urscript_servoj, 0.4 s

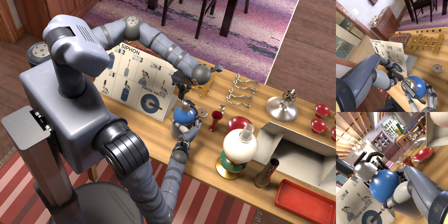R joints 4 26 -39 87 -140 -10 -111, 519 -55 144, 36 92 -13, 93 -37 0, 94, tips 15 -10 124, 21 99 125, 4 99 125, -12 98 122, -27 94 107. L joints 93 -5 -102 73 81 -112 154, 519 -14 316, 0 0 -100, -20 -98 0, 17, tips 15 -29 124, 23 -60 125, 7 -63 125, -10 -43 56, -22 -42 51. Torso joints 828. Base. Camera -195 -606 1392, 43 40 -81, 75 -65 8
servoj([0.0619, 0.4486, -0.6757, 1.5223, -2.4500, -0.1750, -1.9327]) # right
rq_move(5) # right
set_thumb([0.015, -0.010, 0.124]) # right
set_index([0.021, 0.099, 0.125]) # right
set_middle([0.004, 0.099, 0.125]) # right
set_ring([-0.012, 0.098, 0.122]) # right
set_little([-0.027, 0.094, 0.107]) # right
servoj([1.6264, -0.0790, -1.7880, 1.2811, 1.4163, -1.9634, 2.6793]) # left
rq_move(209) # left
set_thumb([0.015, -0.029, 0.124]) # left
set_index([0.023, -0.060, 0.125]) # left
set_middle([0.007, -0.063, 0.125]) # left
set_ring([-0.010, -0.043, 0.056]) # left
set_little([-0.022, -0.042, 0.051]) # left
set_torso([0.828])
set_base([0.000, 0.000, 0.0000])

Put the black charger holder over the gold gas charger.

servoj([0.0693, 0.4506, -0.6882, 1.5069, -2.4498, -0.1794, -1.9274]) # right
rq_move(44) # right
set_thumb([0.009, 0.018, 0.126]) # right
set_index([0.020, 0.079, 0.127]) # right
set_middle([0.003, 0.088, 0.126]) # right
set_ring([-0.012, 0.093, 0.122]) # right
set_little([-0.028, 0.094, 0.107]) # right
servoj([1.6567, 0.0821, -1.8055, 1.6340, 1.1349, -1.7435, 2.2325]) # left
rq_move(248) # left
set_thumb([0.018, -0.057, 0.113]) # left
set_index([0.021, -0.048, 0.121]) # left
set_middle([0.006, -0.049, 0.118]) # left
set_torso([0.827])
set_base([0.000, 0.000, -0.0004])
